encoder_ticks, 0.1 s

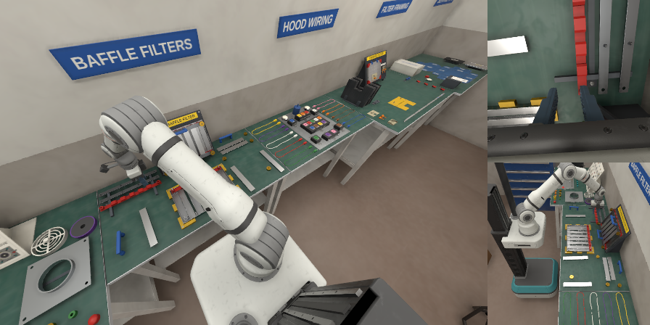R joints -25 48 84 0 48 115, 621 264 109, -1 0 -100, 100 0 -1, 32. Torso joints 543. Base. Camera -13 107 769, 53 -36 -77, -56 -83 0
1762,2594,3007,2050,2597,3359,32,543,0,0,2048

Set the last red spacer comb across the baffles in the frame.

1724,2651,2896,2053,2648,3396,32,543,0,0,2048
